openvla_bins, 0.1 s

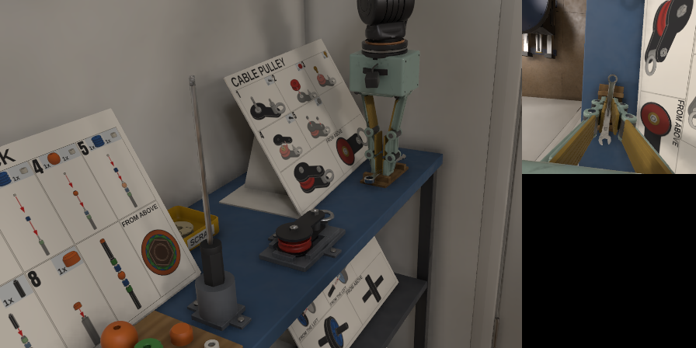R 261 -21 1221, 7 92 38, -80 -18 58, 12. Camera 495, -7 -92 -38

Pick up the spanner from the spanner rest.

128 124 126 128 128 128 0
